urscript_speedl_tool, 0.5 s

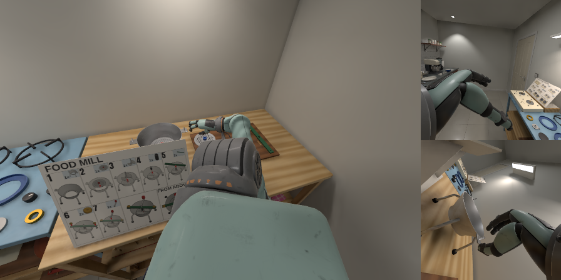R -50 439 518, -48 77 42, -86 -52 -1, 32, tips 13 17 105, 18 61 105, 3 62 105. L -419 41 -263, -60 54 58, 78 27 56, 81, tips 13 10 103, 18 -89 104, 3 -89 105. Base. Head -80 43. Camera 626, 2 69 72, 100 -3 0

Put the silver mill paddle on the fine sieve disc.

speedl(in_tool([-0.014, -0.117, -0.042, 0.48, -0.02, 0.51]), a=5) # right
rq_move(154) # right
set_thumb([0.000, 0.000, 0.000]) # right
set_index([0.000, 0.000, 0.000]) # right
set_middle([0.000, 0.000, 0.000]) # right
speedl(in_tool([0.000, 0.000, -0.001, 0.00, 0.00, 0.00]), a=5) # left
rq_move(0) # left
set_thumb([0.000, 0.000, 0.000]) # left
set_index([0.000, 0.000, 0.000]) # left
set_middle([0.000, 0.000, 0.000]) # left
set_base([0.000, 0.000, 0.000])
set_head([0.00, 0.00])
